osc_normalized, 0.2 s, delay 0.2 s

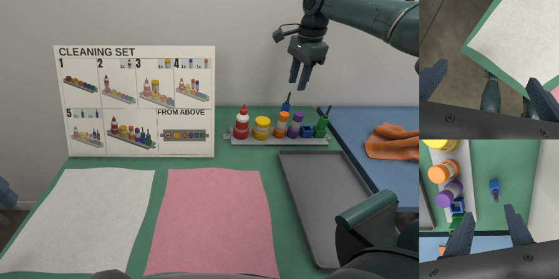R 512 -519 152, -2 -2 -100, 97 -24 -1, 42. L 387 229 164, 0 0 -100, 0 -100 0, 110. Base. Head -25 42. Camera 105 -35 435, 67 -31 -67, -42 -91 0

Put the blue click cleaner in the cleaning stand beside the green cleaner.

[0.005, 0.003, -0.015, 0.003, -0.005, 0.001, 0.24, 0.000, 0.000, 0.000, 0.000, 0.000, 0.000, -1.00, 0.000, 0.000, 0.000, 0.000, 0.000]
